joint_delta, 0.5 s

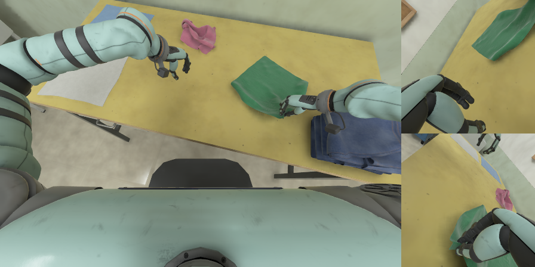R joints 19 104 -39 130 100 -27 -9, 357 -311 877, 0 0 -100, 65 76 0, 0, tips 13 32 105, 17 43 106, 3 43 106. L joints 73 55 -61 116 81 -73 56, 482 68 942, 0 0 -100, -72 69 0, 30, tips 13 -18 105, 17 -61 105, 4 -61 106. Torso joints 230. Base. Head 0 63. Camera 125 -1 1326, 32 0 -95, 0 -100 0

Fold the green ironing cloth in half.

R509596525417945420106500t505535480i498477487m502487493 L500500500500500500500501t500500500i500500500m500500500 B500500500 E500499
